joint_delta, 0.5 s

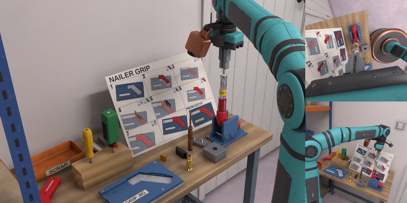R joints -37 -6 95 0 91 -122, 481 320 1067, 0 0 -100, -35 -94 0, 5. Base. Camera -683 -73 1615, 75 44 -49, 48 -87 -4

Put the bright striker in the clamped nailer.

R500498516500486499495 B500500500
